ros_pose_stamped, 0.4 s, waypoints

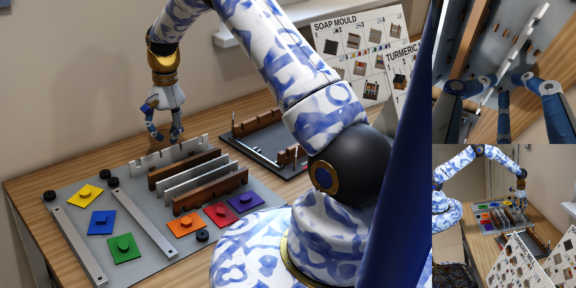R 598 -137 84, 0 0 -100, 98 -19 0, 24, tips 0 -20 146, 17 10 147, -17 10 146. Base. Camera -131 470 662, 57 -62 -54, -73 -68 1
pose: {position: {x: 0.5985, y: -0.1369, z: 0.0839}, orientation: {x: -0.770, y: -0.637, z: 0.001, w: 0.002}}
gripper: {position: 0.0241}
thumb: {thumb_x: 0.0000, thumb_y: -0.0199, thumb_z: 0.1464}
index: {index_x: 0.0174, index_y: 0.0102, index_z: 0.1469}
middle: {middle_x: -0.0174, middle_y: 0.0099, middle_z: 0.1460}
base: {forward: 0.0000, left: 0.0000, turn_left: 0.000}

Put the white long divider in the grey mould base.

pose: {position: {x: 0.5978, y: -0.1376, z: 0.0473}, orientation: {x: -0.770, y: -0.638, z: 0.001, w: 0.002}}
gripper: {position: 0.0242}
thumb: {thumb_x: 0.0000, thumb_y: -0.0197, thumb_z: 0.1463}
index: {index_x: 0.0172, index_y: 0.0099, index_z: 0.1474}
middle: {middle_x: -0.0177, middle_y: 0.0100, middle_z: 0.1461}
